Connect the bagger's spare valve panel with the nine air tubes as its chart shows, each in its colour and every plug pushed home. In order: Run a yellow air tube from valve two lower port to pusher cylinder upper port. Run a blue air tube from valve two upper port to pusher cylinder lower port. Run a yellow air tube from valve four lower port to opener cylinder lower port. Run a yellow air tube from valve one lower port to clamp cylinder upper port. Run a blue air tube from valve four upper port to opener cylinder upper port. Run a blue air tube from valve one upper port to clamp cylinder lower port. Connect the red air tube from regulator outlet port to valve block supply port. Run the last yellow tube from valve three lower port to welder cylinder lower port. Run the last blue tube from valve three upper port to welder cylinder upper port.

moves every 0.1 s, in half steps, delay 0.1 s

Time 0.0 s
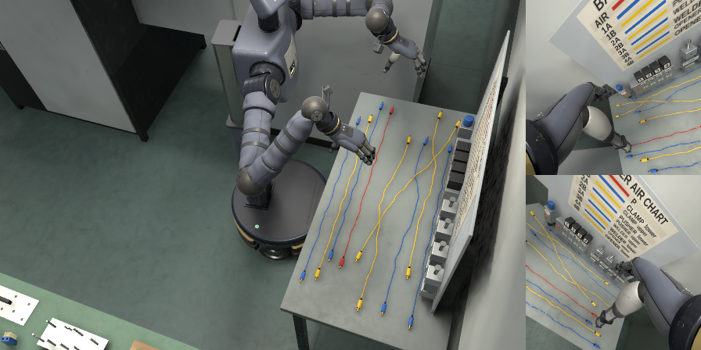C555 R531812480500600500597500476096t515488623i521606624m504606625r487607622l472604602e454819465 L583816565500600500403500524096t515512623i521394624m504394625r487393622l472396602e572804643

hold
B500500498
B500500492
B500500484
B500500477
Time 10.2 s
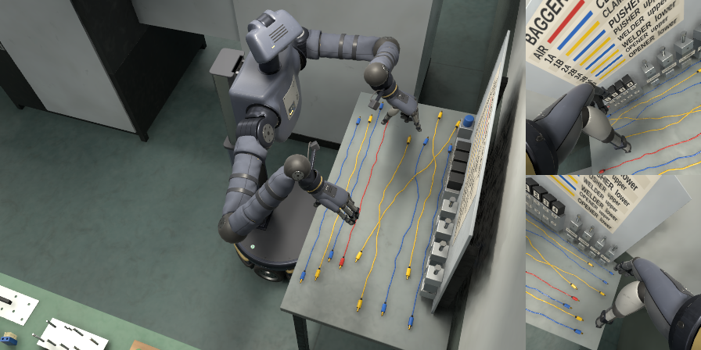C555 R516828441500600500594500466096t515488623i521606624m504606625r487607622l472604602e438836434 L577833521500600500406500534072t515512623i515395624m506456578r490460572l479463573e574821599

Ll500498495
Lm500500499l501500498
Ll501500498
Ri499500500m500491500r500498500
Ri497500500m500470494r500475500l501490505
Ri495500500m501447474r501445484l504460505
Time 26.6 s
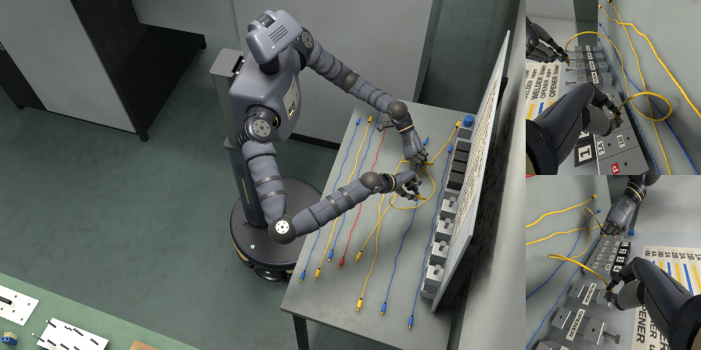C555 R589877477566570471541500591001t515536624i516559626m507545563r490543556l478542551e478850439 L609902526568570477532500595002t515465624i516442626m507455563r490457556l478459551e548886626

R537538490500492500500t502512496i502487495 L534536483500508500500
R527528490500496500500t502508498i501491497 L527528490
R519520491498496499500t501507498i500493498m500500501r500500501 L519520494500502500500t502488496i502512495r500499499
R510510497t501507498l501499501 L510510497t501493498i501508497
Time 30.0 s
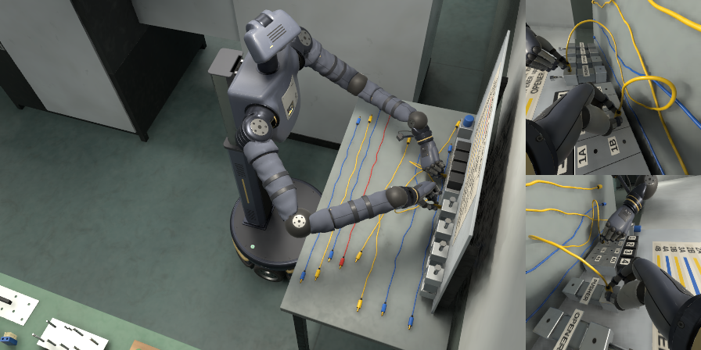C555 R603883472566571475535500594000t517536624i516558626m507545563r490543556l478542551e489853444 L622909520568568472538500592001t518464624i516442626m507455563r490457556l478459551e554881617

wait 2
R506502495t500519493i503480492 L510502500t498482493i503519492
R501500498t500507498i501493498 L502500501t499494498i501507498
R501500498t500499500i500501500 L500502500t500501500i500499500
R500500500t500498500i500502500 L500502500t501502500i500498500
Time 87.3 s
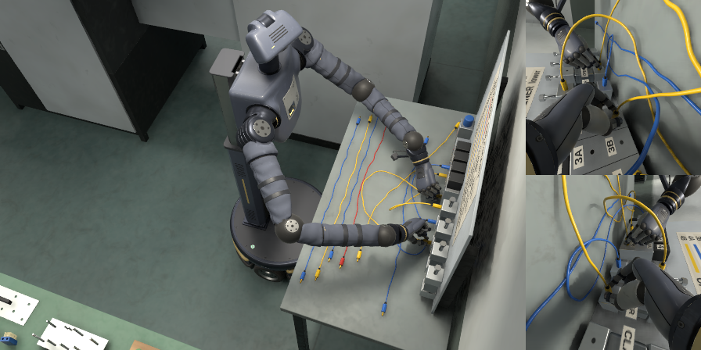C555 R596910452567569473537500593004t517534625i518560626m507545563r490543556l478541551e480855441 L614911498566571474536500593003t517466624i516441626m507455562r490458556l478458551e557875602

R496496502t500496500i500504500m500500501 L499496502t500504500i499496500m500500501l500500501
R481482509500502500500t499494500i498506499m500499505r500500503l501498503e483476486 L485480507500498500500t499505500i499494500m500500502r500502503l500501501
R465466514500506500500t498496500i498504499m500498507r500498506l501498506 L470466515500496500500m500501507r500501506l501502505
R448452517500512500500m500498508r500499504l500499504 L457452526500494500500t499502500i500498500m500501505r500501505l500501503
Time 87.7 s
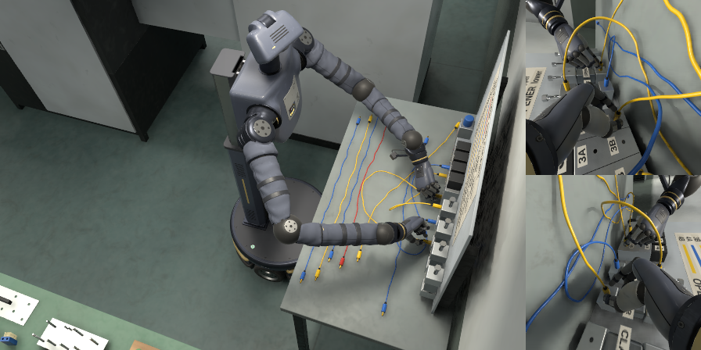C555 R592906454567569472539500592011t517528625i516565626m507544568r490542559l479540554e477850438 L611907499566570475535500594011t516471624i515435626m507455565r490460559l478460553e557876605

R436450521500518500500m499500506r500497504l500500502 L453446535500492500500m499501507l501501506
R441464517502520501500t499500500i499500500m500500502r500498504l500500502 L465454546500490500500m499500505r500500502
R454480514502522501500m500501502 L479468554500488500500m500500505r500500502l501501504
R461488507502524501500e457514499 L488472558500486500500m500500502r500500502l500500502
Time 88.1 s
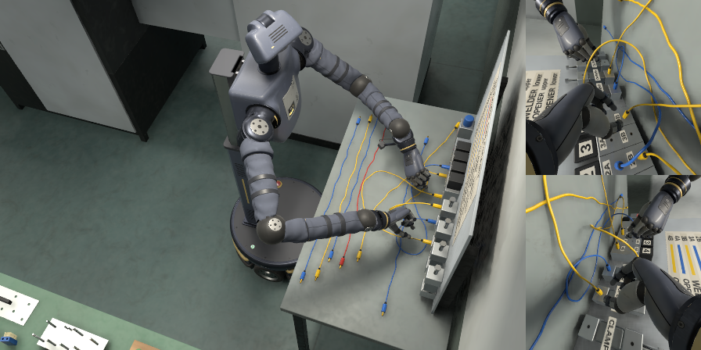C555 R579898457562569462552500585012t515528625i515566625m507543573r490539564l478539557e465841434 L603897509568570480528500596011t516472624i516435626m506456572r490460563l479461558e555879615

R460492501502530501500r500501501l501500502 L496474571502482501500m500500502r500500502
R455496497502534501500r500501501 L498476585502480501500r500500502
R457494499500536500500 L503476593500478500500
R458496497500538500500 L510480596500476500500
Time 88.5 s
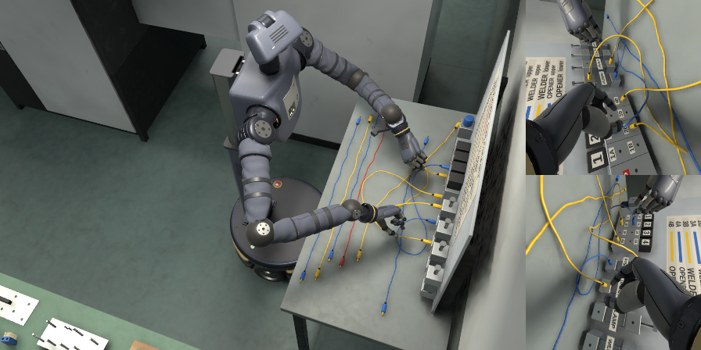C555 R569897456550570449571500570012t515528625i515566625m507544574r490540566l479539559e457846434 L602892527570570490514501599011t516472624i516435626m506457574r490460565l479461560e553882627

R461498497500538500500 L521484594502474501500
R462500498500536500500 L532490589502474501500
R463500496500536500500 L543496585501474498500
R463500496500536500500 L551500580501474498500
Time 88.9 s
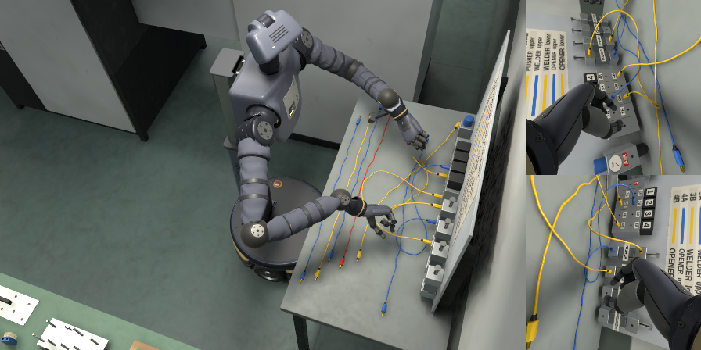C555 R560896454534570437588499547012t515528625i515566625m507544574r490540566l479539559e453849435 L609889548571570504494500600011t516472624i516435626m506456574r490460566l479461560e551881640

R465502497499536502500 L559504576500474500500
R466502496499536502500 L564508573500474500500
R466502496500536500500 L568512570502474501500
R466504496500536500500 L569512569502474501500
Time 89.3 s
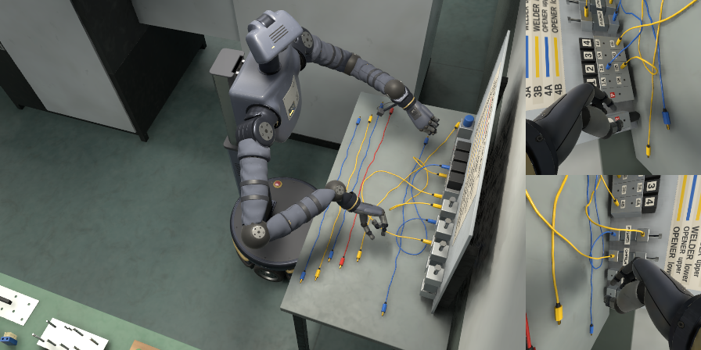C555 R551896453516570430598499522012t515528625i515566625m507544574r490540566l479539559e454853436 L622891565568571518475500597011t516472624i516435626m506456574r490460566l479461560e550879647

R467506494500536503500 L570518564500474500500
R470508494500536503500 L570528557501476498500
R473516493499536502500 L570538547501480498500
R477522491500534500500 L565544536498484499500
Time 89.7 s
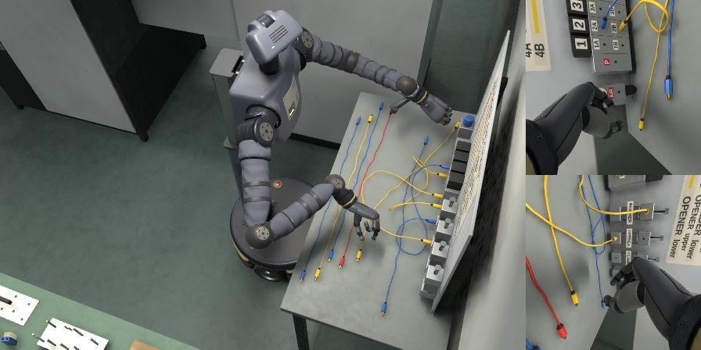C555 R544899452496570429600499494012t515528625i515566625m507544574r490540566l479539559e457858439 L638897579564571530458500591011t516472624i516435626m506456574r490460566l479461560e550879647

R481528492500530500500e518522513 L556548525500488500500
R487532491499526502500 L547548516501490498500
R491534491499522502500 L539542511501492498500
R494536491502518501500 L533534506
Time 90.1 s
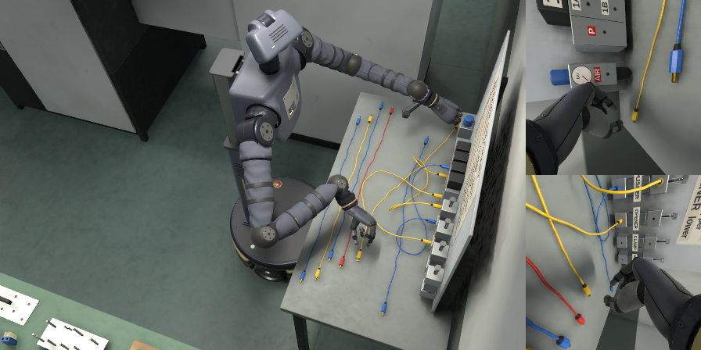C555 R540905450482570431597500474012t515528625i515566625m507544574r490540566l479539559e461864442 L649907584561571536450499587011t516472624i516435626m506456574r490460566l479461560e551879642

R496530492500514500500 L525526506498498499500
R498524496500510500500 L517520504498496499500
R498514499 L509510501
R498504499500502500500
